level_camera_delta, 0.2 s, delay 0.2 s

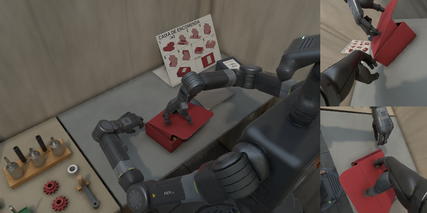R 83 866 767, 30 95 -8, -91 31 26, 90, tips 15 -5 124, 24 103 125, 7 98 125, -9 40 66, -21 39 59. L -110 927 781, 12 89 44, -75 37 -54, 18, tips 15 -30 124, 24 -64 125, 6 -63 126, -10 -41 66, -21 -39 60. Base. Camera 1838, 0 71 71, 100 0 0

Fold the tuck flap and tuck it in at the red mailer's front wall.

R507517494503500512506t500498500i500500500m499505500r500500500l500500501 L522520561487495475501t500500500i500500500m500500500r500500500l500500500 B500500500
